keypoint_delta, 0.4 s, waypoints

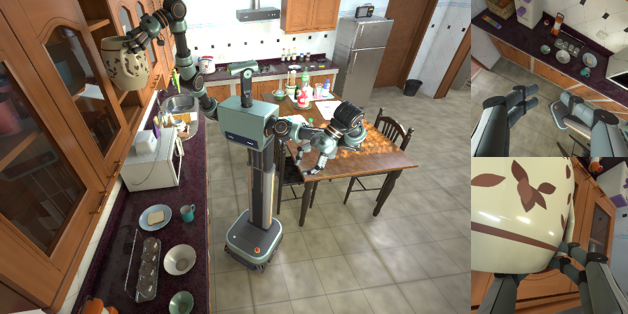R -415 173 922, -76 42 -51, 63 28 -72, 2, tips 0 -10 145, 12 16 146, -12 2 141. L 214 562 642, -57 81 -13, -48 -20 86, 34, tips 0 26 145, 12 -25 146, -12 -25 146. Camera 1256, -4 61 79, 100 6 0

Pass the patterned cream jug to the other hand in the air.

R500545442555509438557507454t500525485i500471486m500492496 L431555448462443557436466544t500500500i500500500m500500500
